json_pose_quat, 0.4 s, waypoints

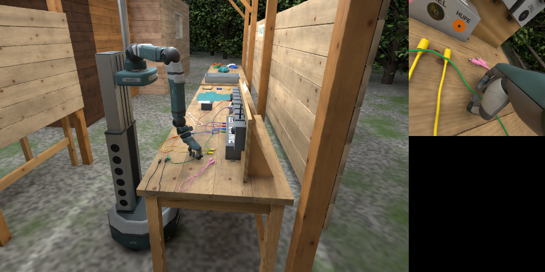R 464 -300 838, 0 0 -100, 78 -62 0, 6, tips 18 32 105, 18 62 107, 6 44 73. Base. Camera 622 -1512 1509, -8 92 -39, 100 9 1
{"arm": {"position": [0.464, -0.300, 0.838], "rotation": [0.001, -0.901, -0.434, -0.001], "gripper": 0.006, "thumb": [0.018, 0.032, 0.105], "index": [0.018, 0.062, 0.107], "middle": [0.006, 0.044, 0.073]}, "base": [0.000, 0.000, 0.000]}

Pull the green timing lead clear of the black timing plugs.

{"arm": {"position": [0.465, -0.300, 0.833], "rotation": [0.000, -0.901, -0.434, -0.001], "gripper": 0.000, "thumb": [0.018, 0.036, 0.106], "index": [0.018, 0.058, 0.108], "middle": [0.006, 0.043, 0.074]}, "base": [-0.001, 0.000, 0.000]}
